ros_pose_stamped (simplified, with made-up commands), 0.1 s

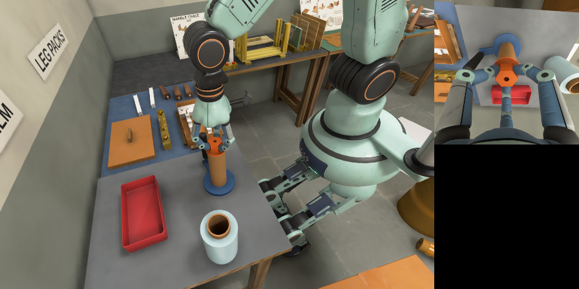R 378 -2 185, 0 -1 -100, 46 89 0, 28, tips 0 -22 146, 19 11 146, -19 11 146. Base. Camera 467 388 578, -17 -69 -71, -95 30 -7
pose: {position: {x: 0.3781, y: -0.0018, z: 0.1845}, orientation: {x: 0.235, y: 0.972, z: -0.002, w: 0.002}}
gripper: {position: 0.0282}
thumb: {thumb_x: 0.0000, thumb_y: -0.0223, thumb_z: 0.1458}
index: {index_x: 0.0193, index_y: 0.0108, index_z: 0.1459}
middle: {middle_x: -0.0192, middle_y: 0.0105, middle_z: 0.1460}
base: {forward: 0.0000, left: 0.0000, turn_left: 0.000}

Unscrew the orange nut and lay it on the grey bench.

pose: {position: {x: 0.3782, y: -0.0018, z: 0.1845}, orientation: {x: -0.016, y: 1.000, z: -0.002, w: 0.002}}
gripper: {position: 0.0136}
thumb: {thumb_x: 0.0000, thumb_y: -0.0052, thumb_z: 0.1377}
index: {index_x: -0.0021, index_y: -0.0025, index_z: 0.1338}
middle: {middle_x: 0.0050, middle_y: -0.0014, middle_z: 0.1321}
